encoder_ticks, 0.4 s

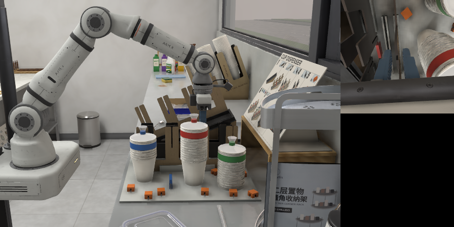R joints -5 33 84 0 62 2, 654 54 179, 0 0 -100, 5 -100 0, 18. Torso joints 556. Camera 602 -1214 573, -5 96 -26, 100 5 -1
1989,2426,3008,2048,2758,2073,18,556

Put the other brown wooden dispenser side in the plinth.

1989,2446,3028,2048,2718,2073,18,556
